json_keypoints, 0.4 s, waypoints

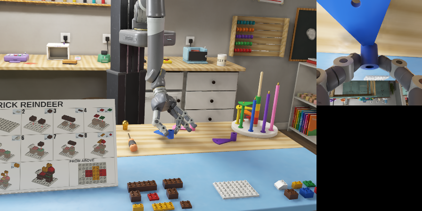R 562 -266 783, 61 -18 -77, 36 93 7, 20, tips 0 -23 175, 30 105 172, 0 21 177, -30 105 172. Base. Camera 1512 -1260 1311, -69 66 -29, 68 73 5
{"arm": {"points": [489.1, -243.9, 875.4, 554.8, -284.5, 781.4, 569.4, -247.0, 784.0], "thumb": [0.0, -22.9, 175.4], "index": [30.3, 104.9, 171.6], "middle": [0.0, 20.8, 177.1], "ring": [-30.3, 104.8, 171.8]}, "base": [0.0, 0.0, 0.000]}

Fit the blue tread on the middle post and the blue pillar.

{"arm": {"points": [509.2, -182.8, 928.4, 584.8, -188.3, 834.5, 584.6, -163.0, 836.3], "thumb": [0.0, -4.6, 167.8], "index": [30.3, 98.1, 174.8], "middle": [0.0, -6.3, 165.8], "ring": [-30.3, 96.1, 175.5]}, "base": [0.3, 0.0, 0.000]}
